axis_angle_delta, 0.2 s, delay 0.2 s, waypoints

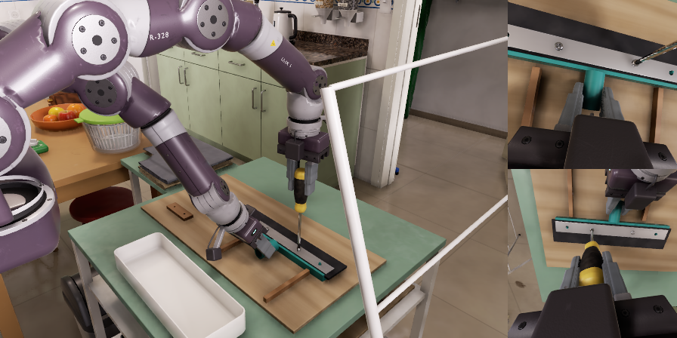R 600 -197 197, 0 0 -100, -24 97 0, 29. L 541 -140 31, 56 -8 -82, -2 -100 9, 28. Base. Camera 21 -712 616, 59 68 -44, 75 -66 -1

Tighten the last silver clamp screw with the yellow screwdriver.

right position: 0.0 0.0 0.6; rotation: 0.01 0.00 1.00 11.2; gripper: 1.9
left position: 0.0 0.0 0.0; rotation: 0.78 0.53 -0.33 0.6; gripper: 2.1
base: 0.0 0.0 0.0
